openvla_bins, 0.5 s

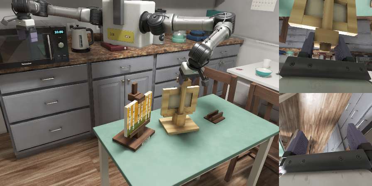R -625 -306 1188, -4 90 43, -85 -25 46, 94. L 225 -62 1027, -17 60 78, -96 8 -27, 49. Base. Camera 654, 4 -90 -43

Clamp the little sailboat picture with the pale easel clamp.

128 128 128 128 128 128 255 127 151 139 129 127 127 105 128 128 128
